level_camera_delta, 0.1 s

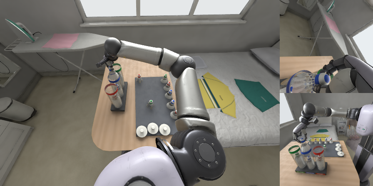R -179 399 436, 0 100 0, -60 0 80, 21, tips 13 19 105, 20 53 105, 6 53 106, -9 34 54. Base. Head -21 57. Camera 734, 0 84 54, 100 0 0

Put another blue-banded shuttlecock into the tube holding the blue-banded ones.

R500515499501500500485t500504499i500498500m500497499r500500501 B500500500
